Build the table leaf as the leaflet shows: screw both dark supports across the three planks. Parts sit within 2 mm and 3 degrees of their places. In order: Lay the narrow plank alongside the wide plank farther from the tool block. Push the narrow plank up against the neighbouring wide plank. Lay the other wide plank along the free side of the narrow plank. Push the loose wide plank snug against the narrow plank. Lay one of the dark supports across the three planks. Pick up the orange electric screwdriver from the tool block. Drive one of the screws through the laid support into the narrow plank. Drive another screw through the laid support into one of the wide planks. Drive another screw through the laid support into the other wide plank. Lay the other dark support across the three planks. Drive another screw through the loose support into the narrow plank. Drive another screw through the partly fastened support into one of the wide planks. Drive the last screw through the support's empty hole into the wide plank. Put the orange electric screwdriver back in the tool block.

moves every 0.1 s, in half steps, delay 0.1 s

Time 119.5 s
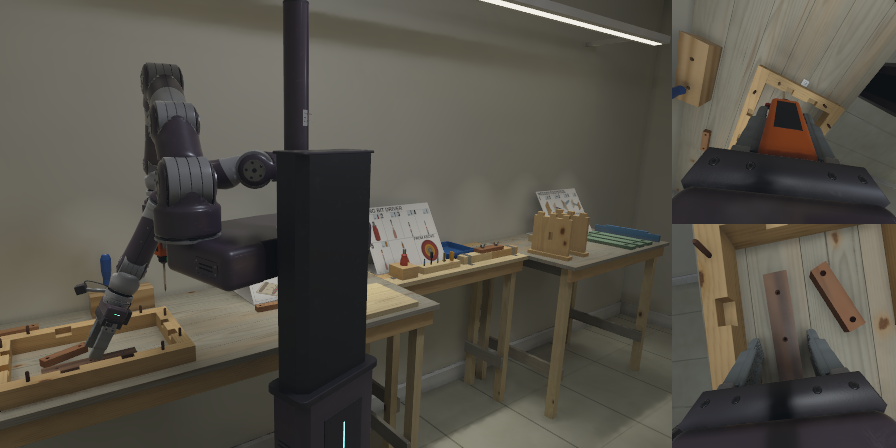C511 R345637517461588474444500583062e407529537 L375581571501600502574501433046e396472529

hold
hold
R502502498
R500506498
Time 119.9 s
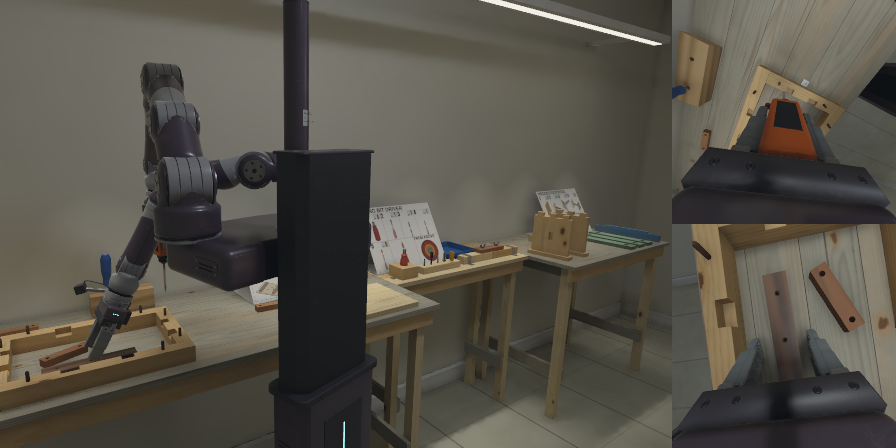C511 R345637517461588474444500583062e407529536 L375581571501600502574501433046e396472529

R500508498
R500508498500500502500
R500508498
R502508498
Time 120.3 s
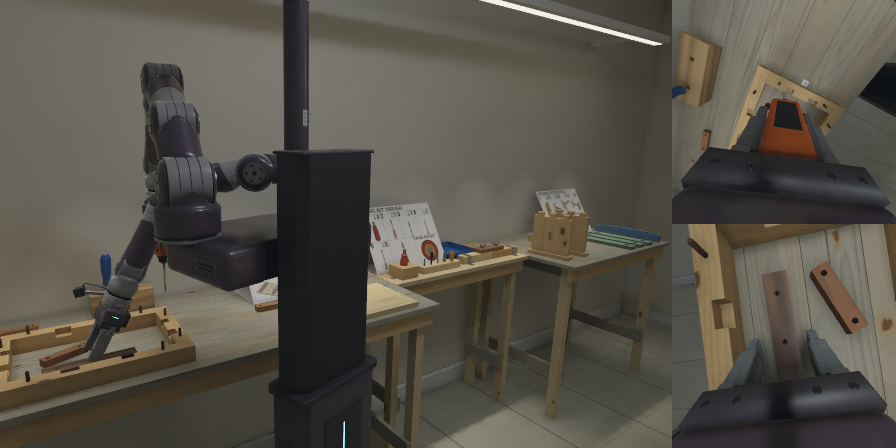C511 R344639517460588474444499583062e408532536 L375581571501600502574501433046e396472529

R500506498
R500506498
R502508498
R500508498
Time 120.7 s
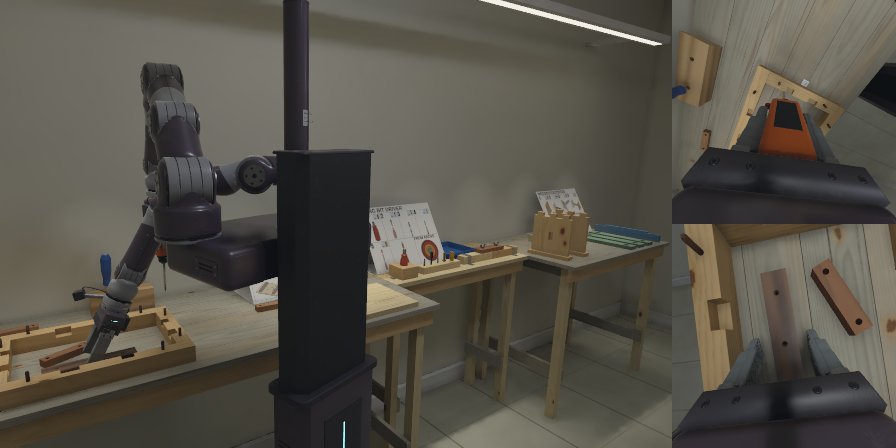C511 R344641517460588474444499583062e408534536 L375581571501600502574501433046e396472529

R500508498
R500508500
R500508500
R502508498
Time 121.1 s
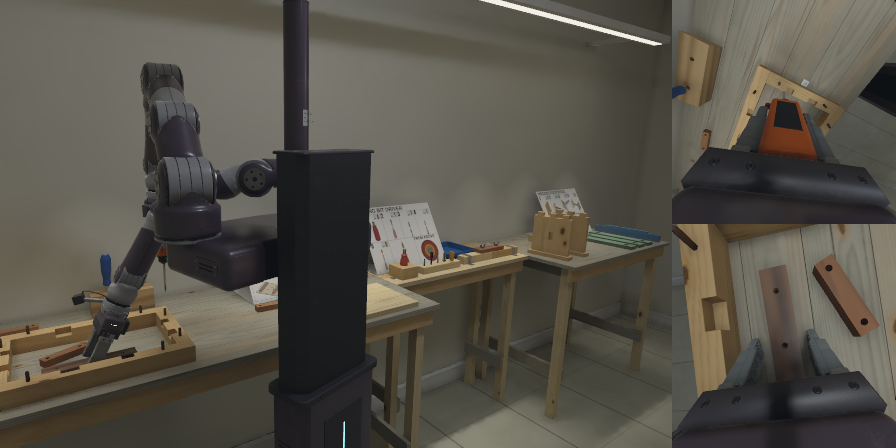C511 R343643516460588474444499583062e408537536 L375581571501600502574501433046e396472529

hold
hold
R502498500
hold
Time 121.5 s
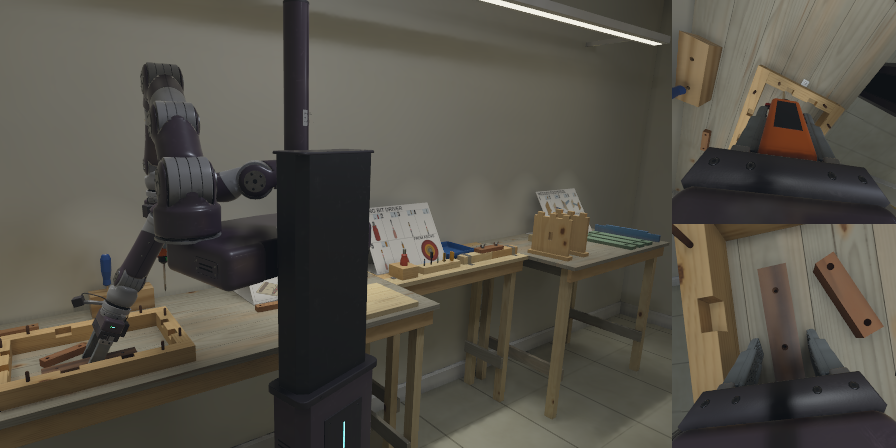C511 R343644516460588474444499583062e408539536 L375581571501600502574501433046e396472529

hold
R504498500500500500460
R504498500500500500460
R504498500500500500460
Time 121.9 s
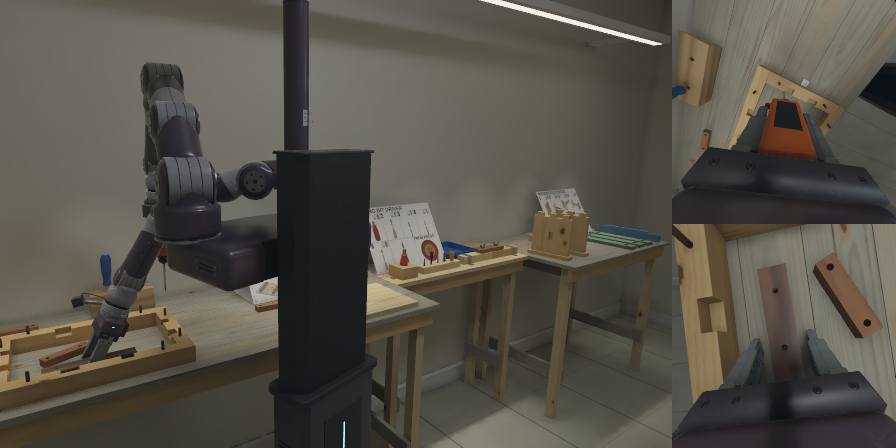C511 R343644516460588474444499583044e408539536 L375581571501600502574501433046e396472529

R504498500500500500462
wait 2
R504496500
R504490500
R502480500
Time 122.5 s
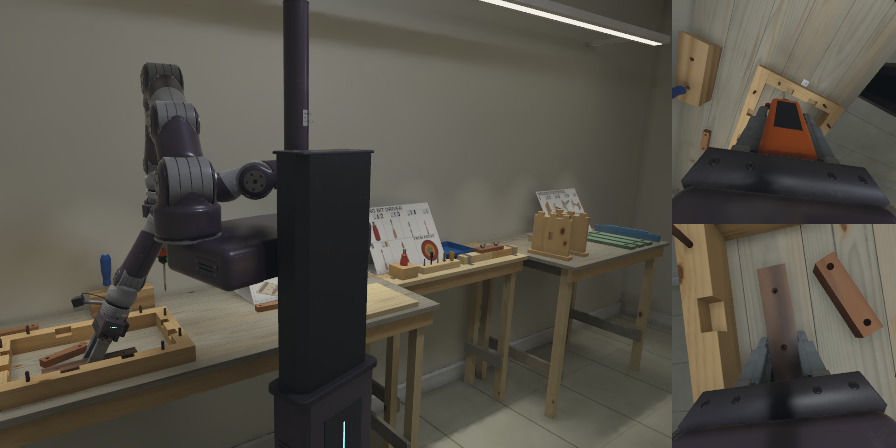C511 R343644516461588474444499583037e408539536 L375581571501600502574501433046e396472529

R502464500
R504452500
R504446500
R504448500
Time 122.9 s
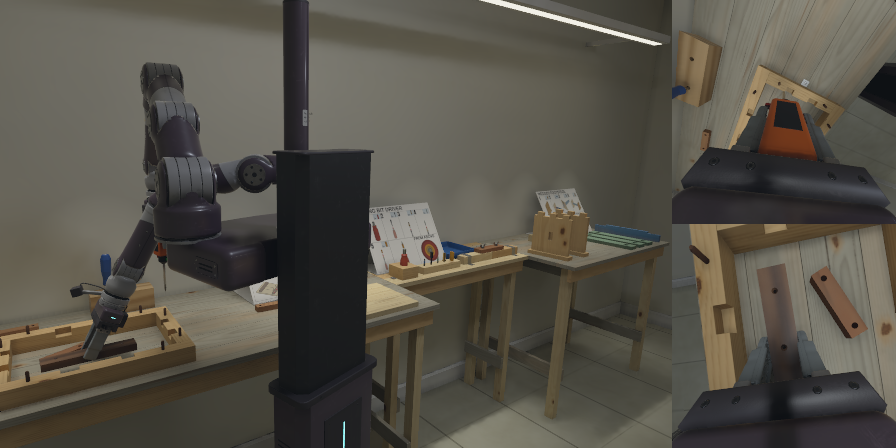C511 R343637516460588474444499583037e408532536 L374581571501600502574500433046e396472529

R504460500
R504474500
R504486500
hold
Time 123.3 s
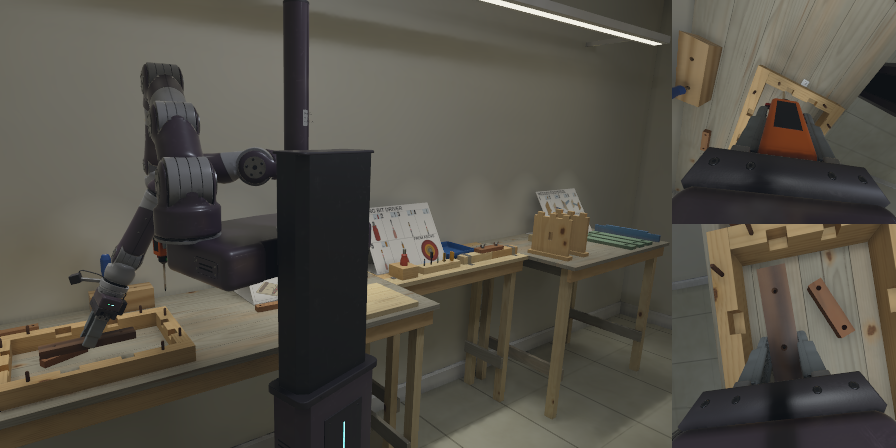C511 R343629516460588474444499583037e407524536 L375581571501600502574501433046e396472529

hold
hold
R510486504
R520474510500502500500
R536460521500504500500
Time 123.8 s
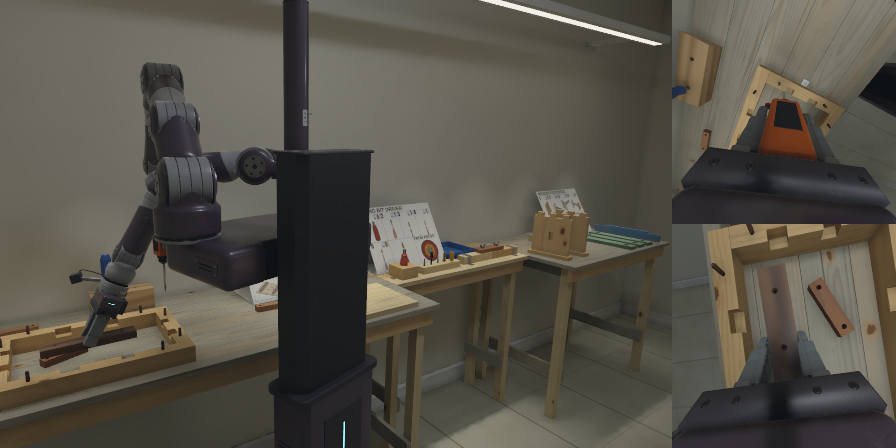C511 R343629517460588474444499583037e407522536 L374581571501600502574501433046e396472529

R553454531500506500500
R573456545500508500500
R587468554500508498500
R595482560500508498500
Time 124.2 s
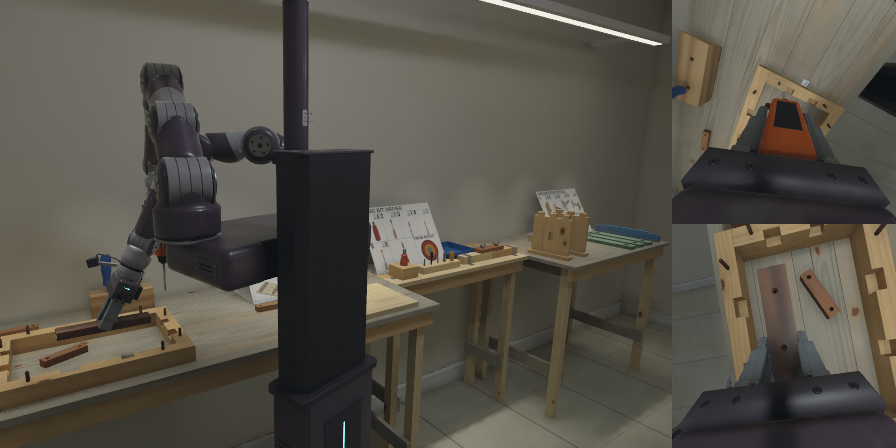C511 R353620523458588476448499586037e412510540 L374581571501600502574500433046e396472529

R597492562500510498500e547472539
R597496564500512498500e545476539
R597498564500510498500e545480541 Le502502498
R597498562500510498500e547484543 Le500498500
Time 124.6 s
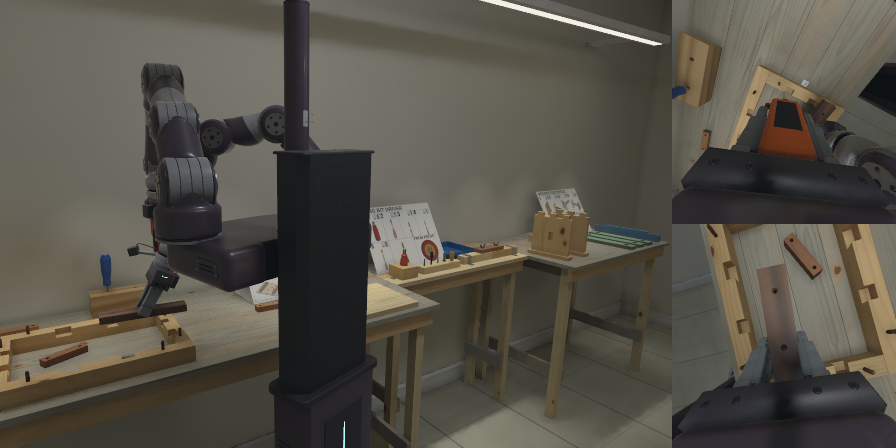C511 R372617537457588479455500589037e423502548 L375581571501600502574501433046e396472529

R595498564500512500500e543486543
R593498566502514500500e545488547
R589498570502518498500
R584500576500522498500
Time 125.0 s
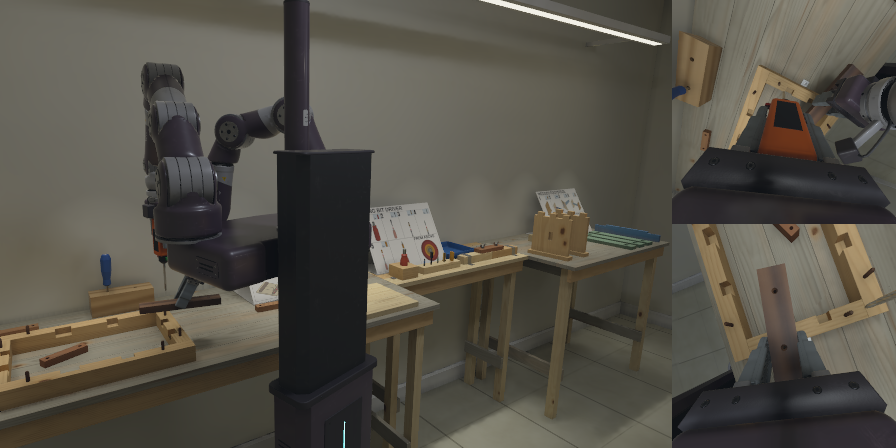C511 R392617552455588482463499593037e434499558 L375581572501600502574501433046e396472529

R580502582500526498500
R578502584500530498500
R576502584502530498500
R576502588502532500500
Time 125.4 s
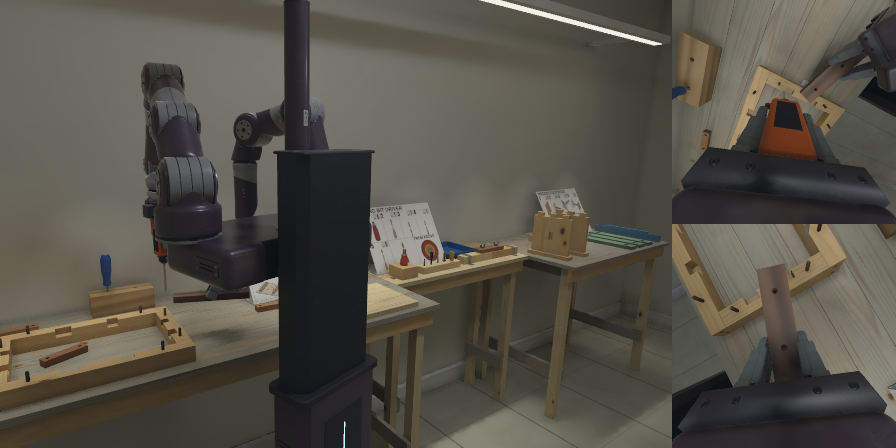C511 R409617569453588490480500598037e444498571 L375581572501600502574501433046e396472529

R576502588502532500500
R574500588502532498500
R574500586502532498500
R578502580500532498500
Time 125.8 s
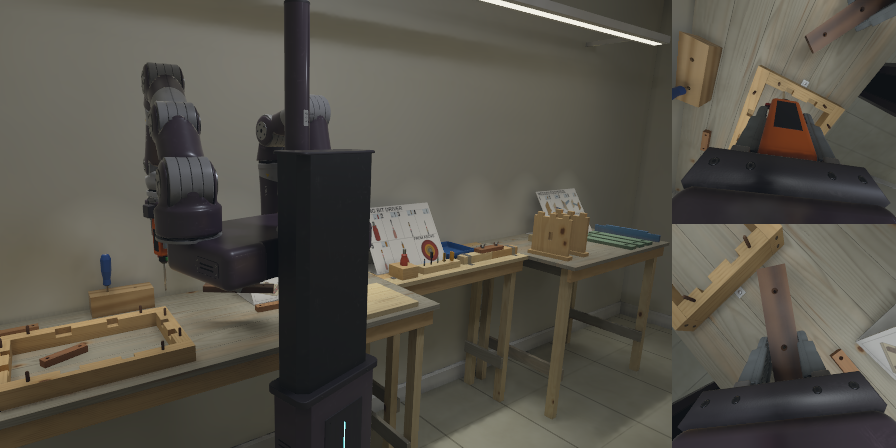C511 R426618589452588502503500600037e457498584 L375581572501600502574501433046e396472529

R585502574500532498500
R593504568502532498500
R597504562502530498500
R599504556500530498500
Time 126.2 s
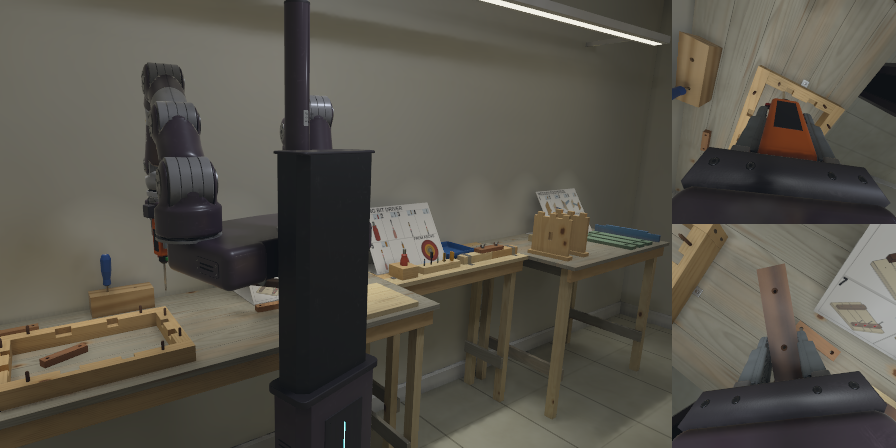C511 R444619606454588512526500597037e472499594 L375581572501600502574501433046e396472529

R603504552500530498500
R603502552502530498500
R603504552502530498500
R603504548500528498500
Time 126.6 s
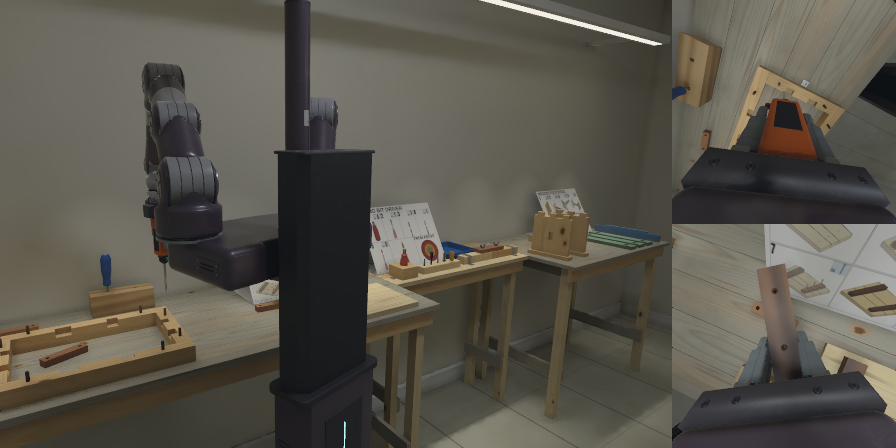C511 R465620618457588522546500589037e490500599 L375581572501600502574501433046e396472529

R605504544500528498500
R607506538500526498500
R609508532500524498500
R613508526500522500500
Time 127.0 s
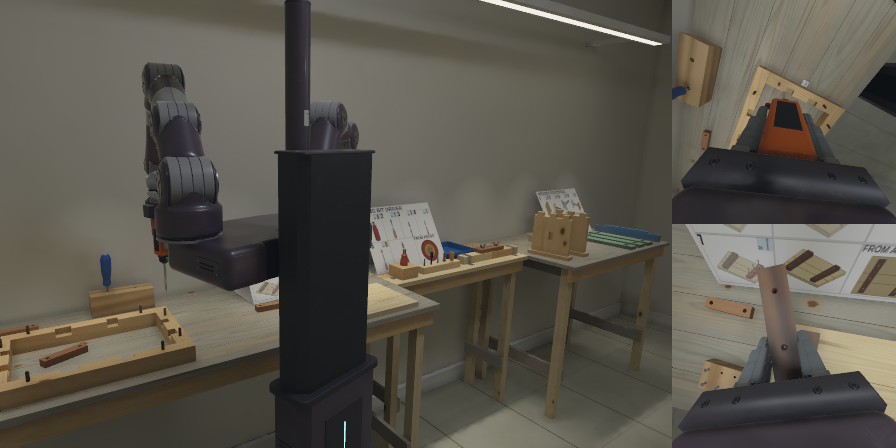C511 R488621628463588530563500578037e506502600 L375581572501600502574501433046e396472529

R614508522500522500500
R614508520500522498500
R614510522500522498500
R610510520500520498500
